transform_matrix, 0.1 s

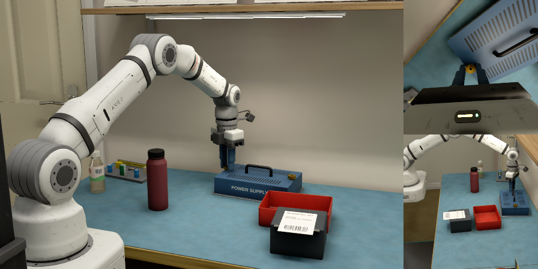R 736 -148 73, 1 0 -100, -55 -84 0, 26. Base. Camera -681 -627 546, 90 36 -24, 37 -93 -2
matrix: 0.837 -0.546 0.007 0.736 -0.546 -0.837 -0.004 -0.148 0.009 0.000 -1.000 0.073; gripper: 0.026
base: 0.000 0.000 0.000

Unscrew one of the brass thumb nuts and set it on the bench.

matrix: 0.887 -0.463 0.008 0.736 -0.463 -0.887 0.000 -0.148 0.007 -0.004 -1.000 0.072; gripper: 0.034
